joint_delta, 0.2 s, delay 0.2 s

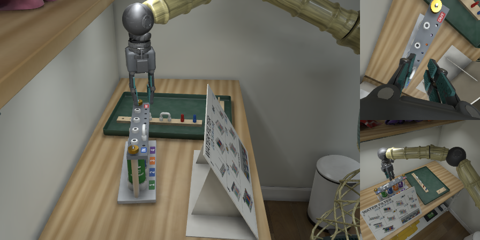R joints 118 12 58 66 -54 -80 122, 904 8 1074, 0 0 -100, -98 -20 0, 32. Torso joints 596. Base. Camera 814 1047 1557, -2 -88 -48, -100 2 0

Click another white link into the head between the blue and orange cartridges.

R491572505535459497306500 B500500500
